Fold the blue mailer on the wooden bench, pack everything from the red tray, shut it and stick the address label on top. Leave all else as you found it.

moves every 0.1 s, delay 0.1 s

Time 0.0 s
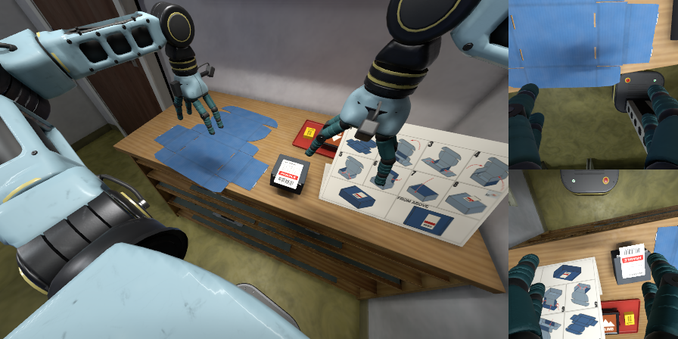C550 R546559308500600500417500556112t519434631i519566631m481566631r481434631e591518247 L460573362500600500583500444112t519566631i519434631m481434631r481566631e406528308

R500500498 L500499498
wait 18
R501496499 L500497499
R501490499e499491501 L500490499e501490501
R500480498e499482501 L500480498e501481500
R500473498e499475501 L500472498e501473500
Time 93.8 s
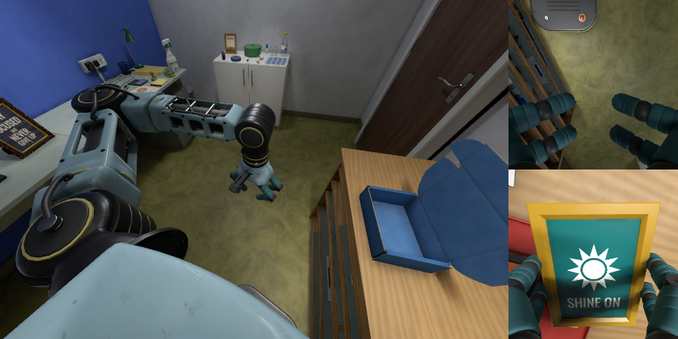C549 R659633200484598513497486599105t519440631i519562631m481562632r481440632e604553155 L502603318500600500417499556032t519524609i519476609m481476609r481524609e427548330

R499502579506489504500
R495501576507487504500
R475493560507480501500
R452484542508473497500
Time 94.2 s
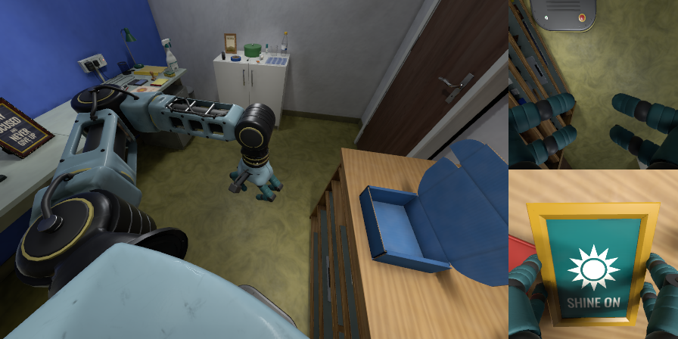C549 R658634228477596517484479596105t519440631i519562631m481562632r481440632e614555171 L502603318500600501417499556032t519524609i519476609m481476609r481524609e426548330

R434476526509467494500
R427472520509465493500
R425472519509464494500
R426473520509464494500
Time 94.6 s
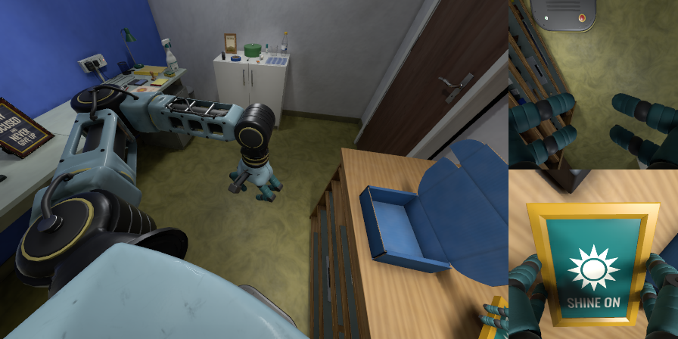C549 R637627238477596517447473581105t519440631i519562631m481562632r481440632e612554167 L502603318500600501417499556032t519524609i519476609m481476609r481524609e427548330

R426474521509464495500e493500491
R426474520508464495500e496501496
R425473519508464495500e501501503
R430475520508466495500
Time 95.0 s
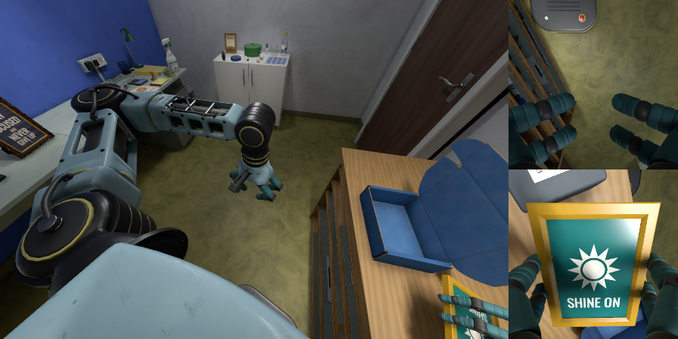C549 R608616246478596516414473543105t519440631i519562631m481562632r481440632e610553162 L502602318500600500417499556032t519524609i519476609m481476609r481524609e427548330

R455484528505475495500
R484495537501485495500
R508503545498494495500e525498553
R518507548497498495500e522496557 Le500497499
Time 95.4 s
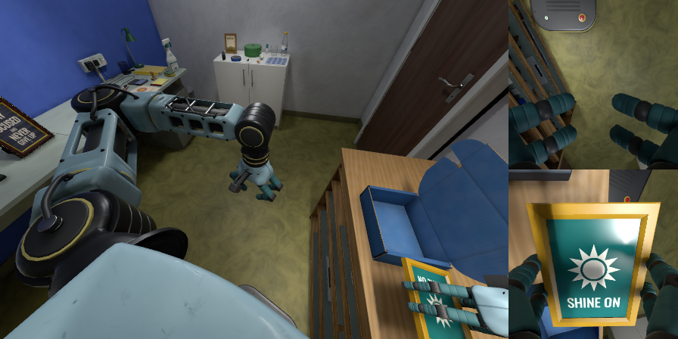C549 R598613256480597514405477522105t519440631i519562631m481562632r481440632e615553170 L502603318500600501417499556032t519524609i519476609m481476609r481524609e427548330

R522508549497500495500
R522508548497501494500r500528503
R522507548497501493500
R522508548497500493500
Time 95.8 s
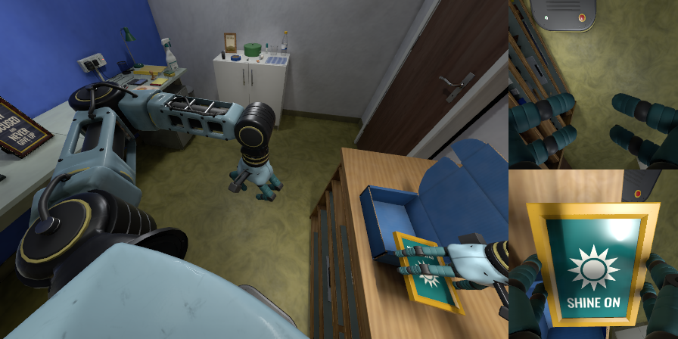C549 R606616273485598509404483522105t519440631i519562631m481562632r481440632e621552190 L502602318500600501417499556032t519524609i519476609m481476609r481524609e427547329

R523508549497500493500
R523508549497500493500
R523508549498501493500
R523508548498501493500
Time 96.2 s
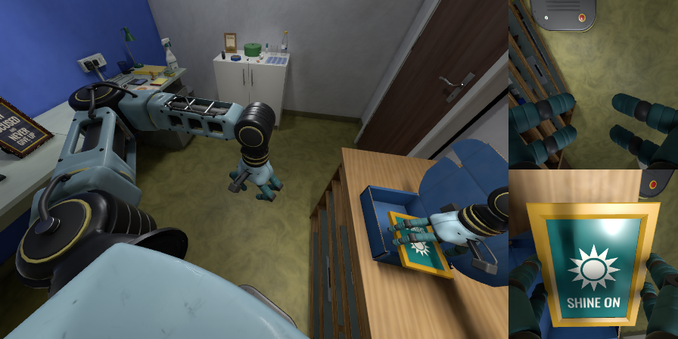C550 R614619290492600504403491522105t519440631i519562631m481562632r481440632e621552210 L502602318500600501417499556032t519524609i519476609m481476609r481524609e427547329

R523508548498500493500e483502557
R521508545497500494500
R515505532498500495500
hold
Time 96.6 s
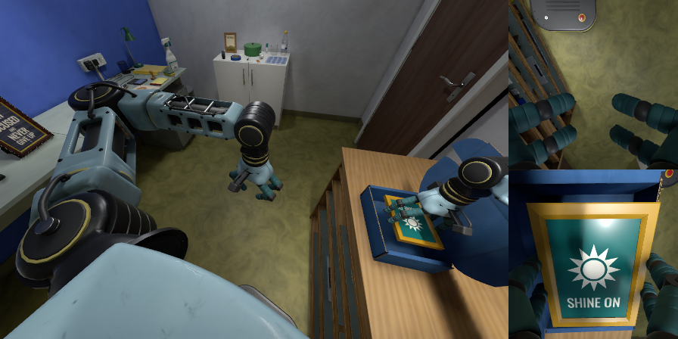C550 R622622308499600499403499522105t519440631i519562631m481562632r481440632e614553233 L502602317500600501417499556032t519524609i519476609m481476609r481524609e427547329

hold
hold
hold
R501499499501500499500
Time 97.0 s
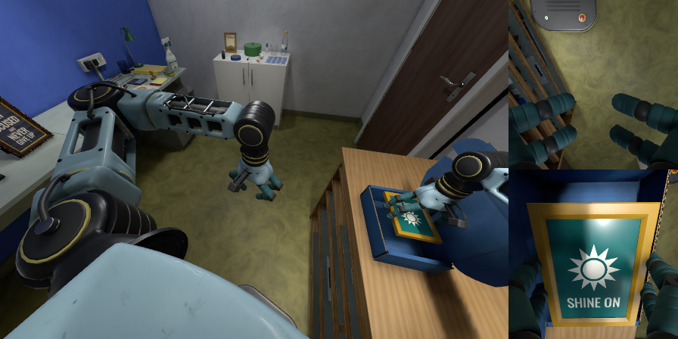C549 R623622309500600499403500522105t519440631i519562631m481562632r481440632e613553234 L502602317500600501417500556032t519524609i519476609m481476609r481524609e426547329

hold
R500510499
R500529499
R500545499501501500500
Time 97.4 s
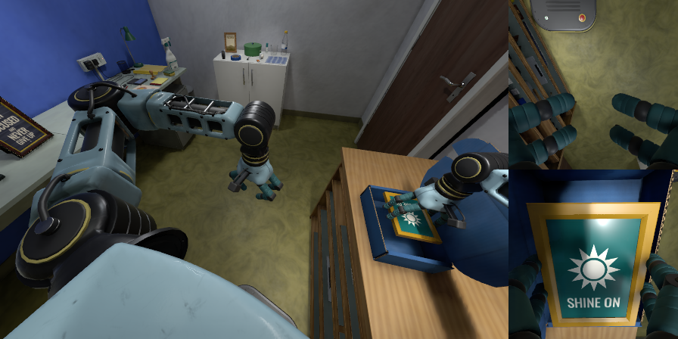C550 R623626309501600500403501522105t519440631i519562631m481562632r481440632e613555234 L502602317500600500417500556032t519524609i519476609m481476609r481524609e427547329

R501551500
R501546500
R500536499
R499523499
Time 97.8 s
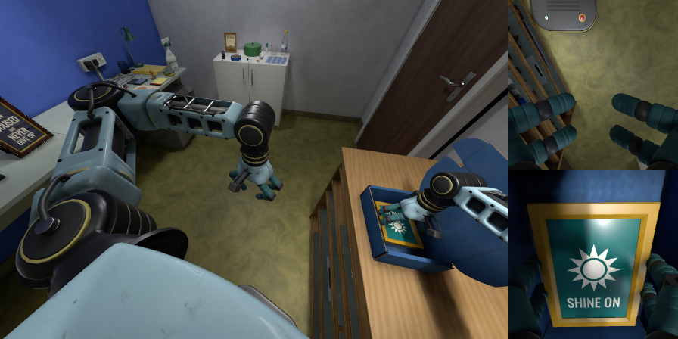C550 R623642309501600500403500523105t519440631i519562631m481562632r481440632e610563237 L502602317500600500417500556032t519524609i519476609m481476609r481524609e426547329

R499512499
hold
hold
hold
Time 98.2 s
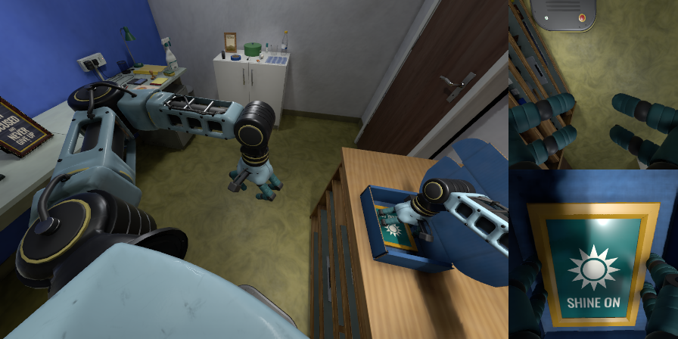C550 R623645309501600501403501523105t519440631i519562631m481562632r481440632e610565237 L502602317500600500417500556032t519524609i519476609m481476609r481524609e426547329

hold
hold
R499498498
R499498497
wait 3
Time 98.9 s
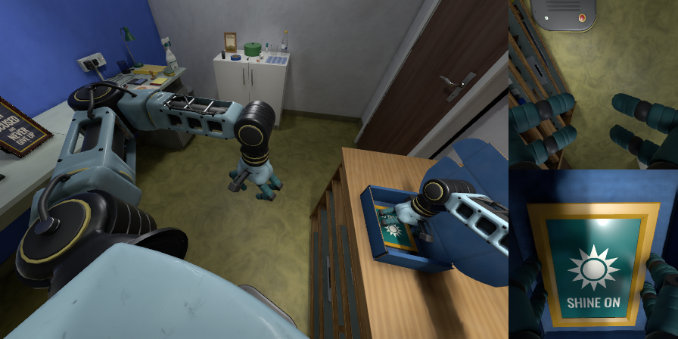C550 R623645309501600501403501523105t519440631i519562631m481562632r481440632e610565237 L502602317500600500417500556032t519524609i519476609m481476609r481524609e426547329

Rt500515503i500476504m500477504r500521504
Rt500505501i500492502m500492502r500507502
Rt500499500i500501500m500501500r500499500
Rt500497500i500503500m500503500r500497500
Rt500495500i500505499m500505499r500495499
Rt500494499i500505499m500505498r500494498
R500500499i500503499m500503499r500496499
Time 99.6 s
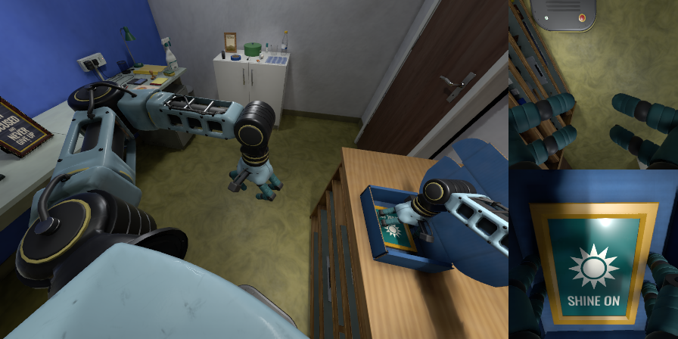C550 R623645309501600501403501523112t519435631i519566631m481566631r481435631e610565237 L502602317500600500417500556032t519524609i519476609m481476609r481524609e427547329

hold
hold
hold
R499497499
R499483498e503489499
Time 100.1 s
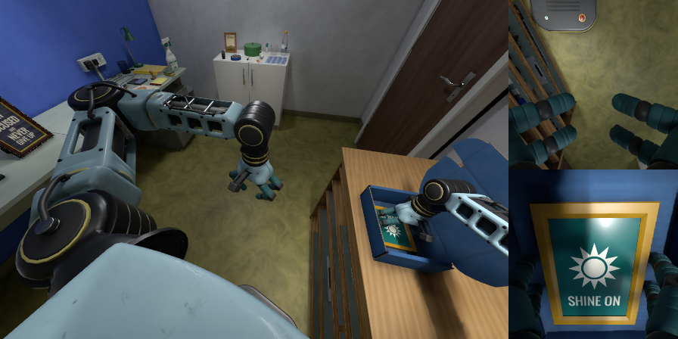C550 R623645309501600501403501523112t519432630i519568630m481568630r481432630e610565237 L502602317500600500417500556032t519524609i519476609m481476609r481524609e427547329

R499466498
R500446498
R496436496500500501500
R484437484500500504500
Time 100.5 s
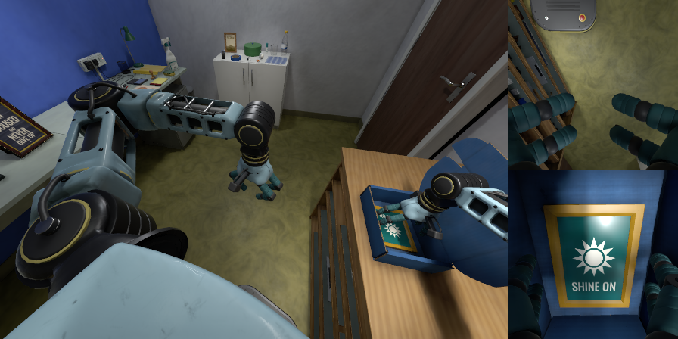C550 R623633309501600501403501523112t519432630i519568630m481568630r481432630e613557233 L502602317500600500417500556032t519524609i519476609m481476609r481524609e426547329

R470444469501500508500e517475463 Le501499500
R459452456501500511500e518479453
R456457448500501512500
R465468441498508509500
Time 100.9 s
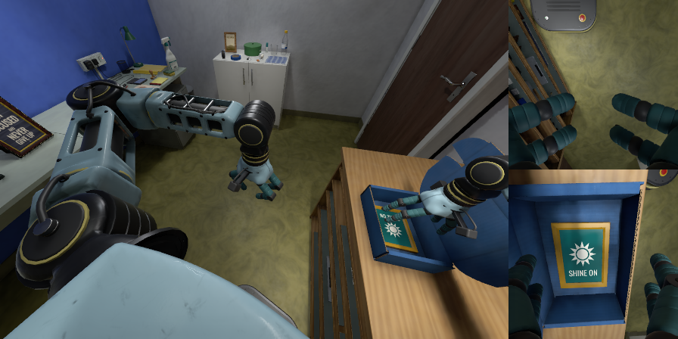C550 R615615301495600503403494523112t519432630i519568630m481568630r481432630e618550223 L502601317500600500417500556032t519524609i519476609m481476609r481524609e426546329

R478481434495517505500
R493495427492527500500
R504503422490534497500
R511508421489537495500
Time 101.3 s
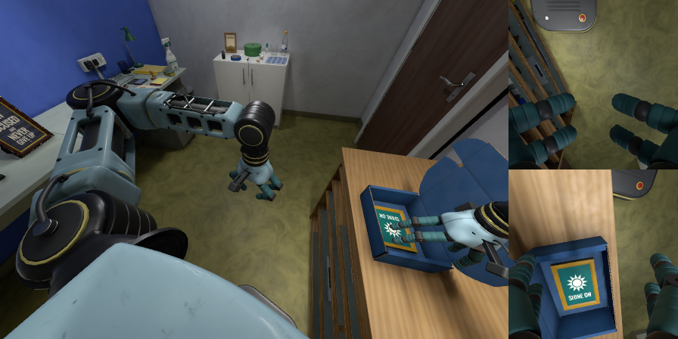C550 R606608276490599501411491544112t519432630i519568630m481568630r481432630e622549196 L502602318500600500417500556032t519524609i519476609m481476609r481524609e427546329

R515509423489536496500
R521509430492530497500
R527508438495524498500
R530507443498519498500
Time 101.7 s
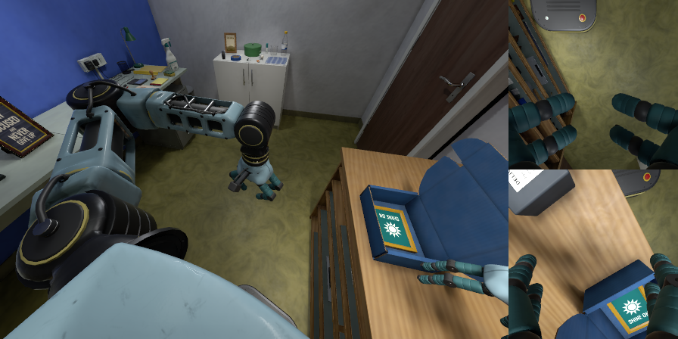C549 R612611251494600495436500576112t519432630i519568630m481568630r481432630e616552174 L502602318500600500417500556032t519524609i519476609m481476609r481524609e427546329

R532507445499518498500
R532507445500517498500e471508456
R533507446500518498500e470510462
R533506446500518499500
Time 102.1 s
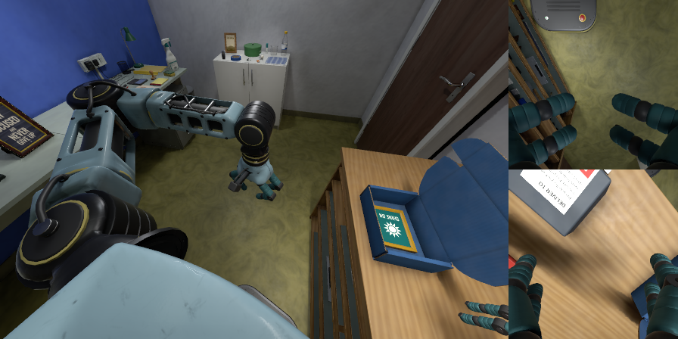C549 R624613232495600496454501589112t519432630i519568630m481568630r481432630e606554158 L502601318500600500417500556032t519524609i519476609m481476609r481524609e427546329

R532507446499518499500
R533507446499517498500
R533507445499517498500
R533506445500517498500e478505483
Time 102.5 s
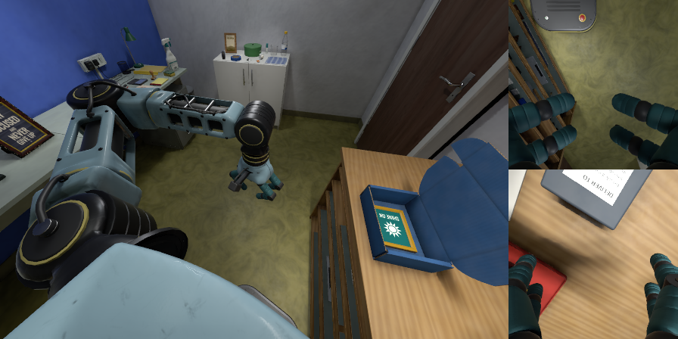C549 R635616214495600498473501596112t519432630i519568630m481568630r481432630e597556149 L502602318500600500417500556032t519524609i519476609m481476609r481524609e427546330

R532506445500518498500 Le499504501
R532506446500518497500
R532507446499518497500
R533507446499517497500
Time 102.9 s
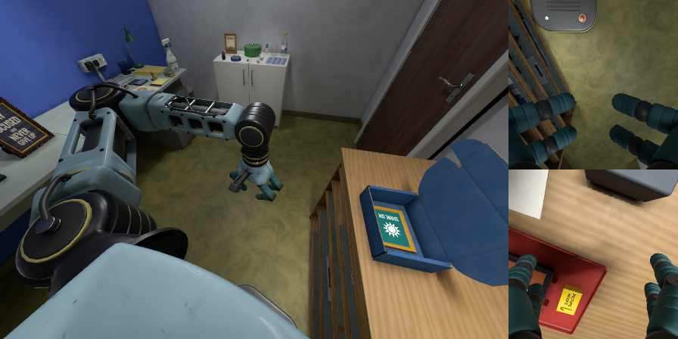C549 R645619198496600499491500600112t519432630i519568630m481568630r481432630e592558145 L502603318500600500417500556032t519524609i519476609m481476609r481524609e427548330

R533506445500517498500e495504497
R533506445500517498500
R532506445500518498500
R532506445499518497500
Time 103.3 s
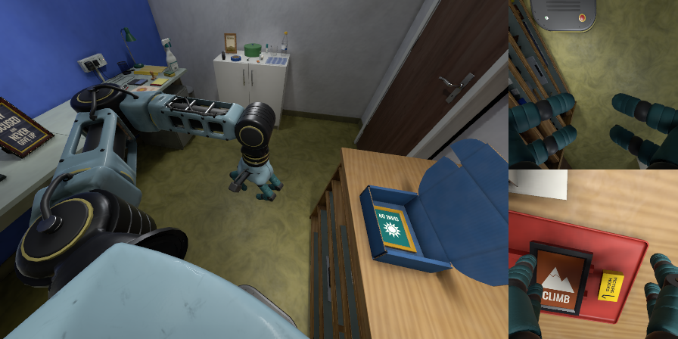C549 R658621177498600501514499599112t519432630i519568630m481568630r481432630e591558145 L502602318500600500417500556032t519524609i519476609m481476609r481524609e427548330

R530506449499517497500
R521504464499512498500
R510501481
hold
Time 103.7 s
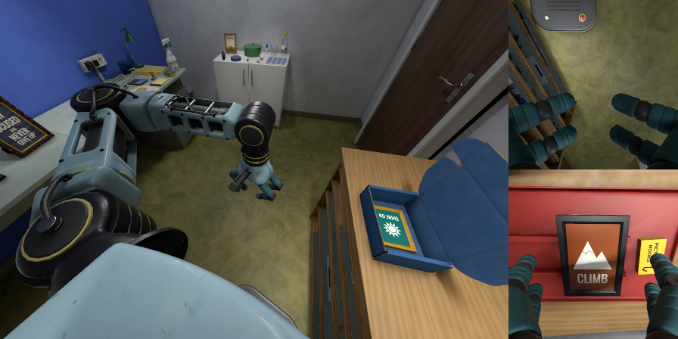C549 R668623162499600501532499595112t519432630i519568630m481568630r481432630e594558147 L502602318500600500417499556032t519524609i519476609m481476609r481524609e427548330

hold
hold
R501516501
R503532504
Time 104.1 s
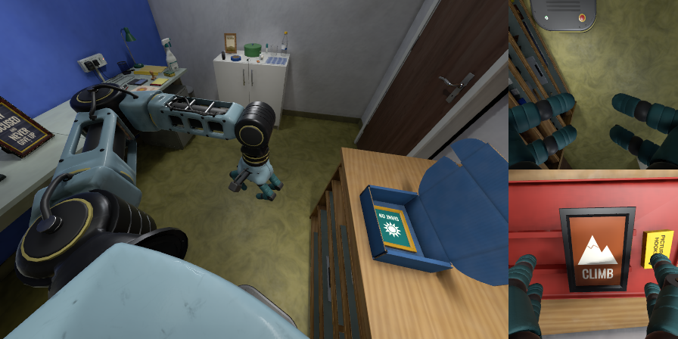C549 R668623161500600500532500595112t519432630i519568630m481568630r481432630e594558147 L502602318500600500417499556032t519524609i519476609m481476609r481524609e427548330

R503539504499500499500e510507508
R502536504
R500529502
R499523501
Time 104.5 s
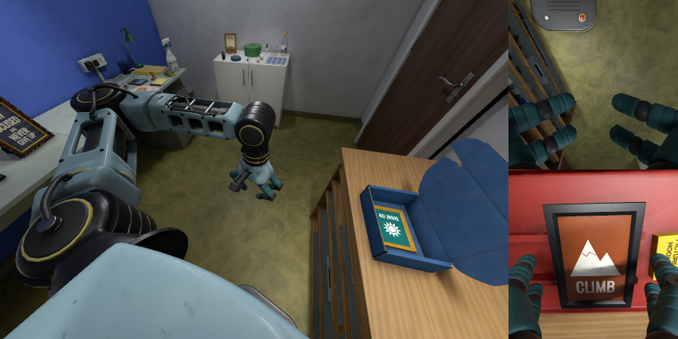C549 R669636162500600499532500595112t519432630i519568630m481568630r481432630e597560150 L502602318500600500417499556032t519524609i519476609m481476609r481524609e426548330

R499514499
Rt500506501i500495501m500494501r500507501
Ri500490501
Ri500493501m500496501r500505501
